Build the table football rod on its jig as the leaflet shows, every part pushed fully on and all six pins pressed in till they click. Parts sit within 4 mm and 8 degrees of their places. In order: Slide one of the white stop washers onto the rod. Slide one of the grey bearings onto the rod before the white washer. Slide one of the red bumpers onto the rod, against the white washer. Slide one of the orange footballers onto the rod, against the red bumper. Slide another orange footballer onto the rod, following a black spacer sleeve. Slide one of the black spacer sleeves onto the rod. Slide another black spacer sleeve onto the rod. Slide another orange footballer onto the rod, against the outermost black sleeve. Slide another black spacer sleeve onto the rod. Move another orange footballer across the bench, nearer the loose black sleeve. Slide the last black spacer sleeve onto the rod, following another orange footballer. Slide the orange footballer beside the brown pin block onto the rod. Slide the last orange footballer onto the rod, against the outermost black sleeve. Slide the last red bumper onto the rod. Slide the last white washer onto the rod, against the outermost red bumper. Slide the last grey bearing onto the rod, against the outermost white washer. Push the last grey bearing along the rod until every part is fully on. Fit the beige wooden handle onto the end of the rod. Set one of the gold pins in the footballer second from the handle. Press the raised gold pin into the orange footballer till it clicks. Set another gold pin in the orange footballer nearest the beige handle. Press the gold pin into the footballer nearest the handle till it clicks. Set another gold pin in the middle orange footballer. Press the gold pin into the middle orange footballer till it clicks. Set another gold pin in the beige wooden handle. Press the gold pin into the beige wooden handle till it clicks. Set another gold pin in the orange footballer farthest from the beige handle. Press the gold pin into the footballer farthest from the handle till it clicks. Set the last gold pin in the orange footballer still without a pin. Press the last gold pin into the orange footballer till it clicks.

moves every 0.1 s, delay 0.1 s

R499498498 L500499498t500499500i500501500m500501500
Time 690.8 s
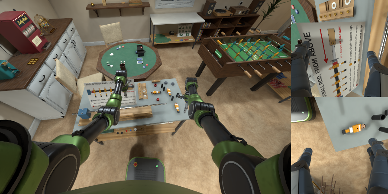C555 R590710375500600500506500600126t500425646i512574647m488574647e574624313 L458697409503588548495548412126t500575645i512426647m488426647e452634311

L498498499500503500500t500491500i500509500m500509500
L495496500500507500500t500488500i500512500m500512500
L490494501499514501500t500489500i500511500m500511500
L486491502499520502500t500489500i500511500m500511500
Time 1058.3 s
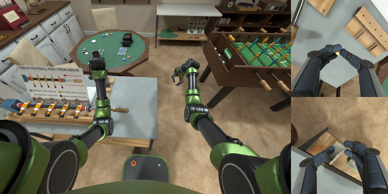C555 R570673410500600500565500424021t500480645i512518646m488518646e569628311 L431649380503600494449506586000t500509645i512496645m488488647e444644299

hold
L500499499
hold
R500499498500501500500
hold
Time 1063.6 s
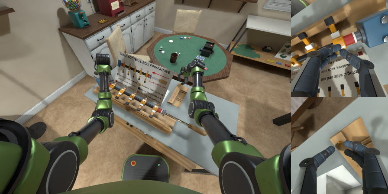C555 R583675415500600500549500413021t500481645i512518646m488518646e574623314 L432656396504600493450508586000t500509645i512495645m488488647e445637307

hold
hold
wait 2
R498499498 L499499499
hold
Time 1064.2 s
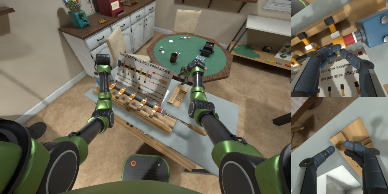C555 R583675415500600500549500413021t500481645i512518646m488518646e574623314 L433656396504600493450508586000t500509645i512495645m488488647e445638307

hold
hold
R500506499
R500513500
R500517500
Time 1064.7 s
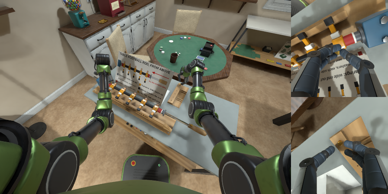C555 R583676415500600500549500413021t500481645i512518646m488518646e574623314 L432656396504600493450508586000t500509645i512495645m488488647e445638307

R500515499
R499511499
R500508498
hold
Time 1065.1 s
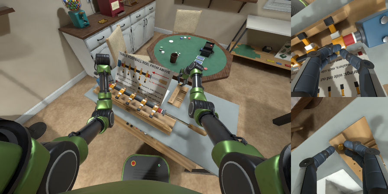C555 R583681415500600500549500413021t500481645i512518646m488518646e574623314 L432656396504600493450508586000t500509645i512495645m488488647e445638307

R500502498
hold
hold
hold
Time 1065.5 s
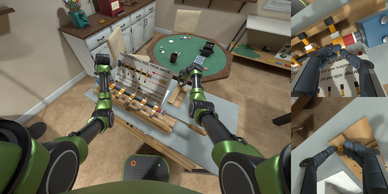C555 R583683415500600500549500413021t500481645i512518646m488518646e574623314 L432656396504600493450508586000t500509645i512495645m488488647e445638307

Rt500504500i500497500m500496500
Rt500505500i500496500
Rt500505500i500496500m500495500
Rt500505500i500496500m500495500
Rt500505500i500496500m500495500
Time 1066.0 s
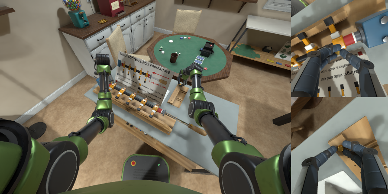C555 R583683415500600500549500413012t500486645i512515646m488514646e574623314 L432656396504600493450508586000t500509645i512495645m488488647e445638307

Rt500505500i500496500m500495500
Rt500505500i500496500m500495500
R500499499499500500500t500499500i500495500m500500499
Rt500503498i500498499m500498499
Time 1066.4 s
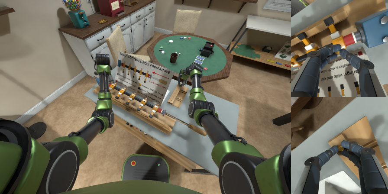C555 R583683415500600500549500413004t500489646i512512647m488510647e574623314 L432656396504600493450508586000t500509645i512495645m488488647e445638307

Rt500507497i500496498m500495498
Rt500509496i500495497m500494498
R500495498t500506497i500496498m500495498
R500491498t500506498i500495498
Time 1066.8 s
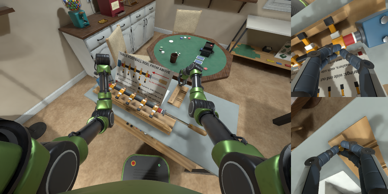C555 R583683415500600499549500413002t500491645i512511646m488509646e574622315 L432656396504600493450508586000t500509645i512495645m488488647e445638307

R500484498t500505498
R498476499502500500500i500494498
R487462501507499499500
R474448504513498498500
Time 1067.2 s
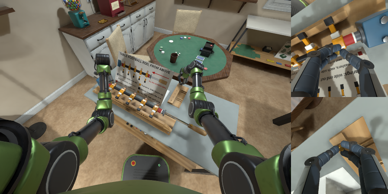C555 R582677415500600501549501413002t500491645i512511646m488509646e574622314 L432656396504600493450508586000t500509645i512495645m488488647e445638307

R461438505517496498500
R454435506518495498500t500507497i500493497m500495498
R451436506517495499500t500508497m500494498
R449437506515495500500i500492497
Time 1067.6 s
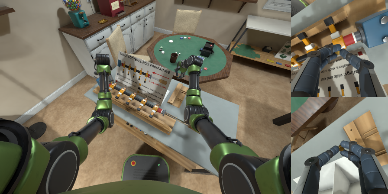C555 R570657417502598520553516417002t500491645i512511646m488509646e569629310 L432656396504600493450508586000t500509645i512495645m488488647e445638307

R448439505514494501500 L500500500
R446440504513494501500
R445441501513494501500
R443442499512494502500
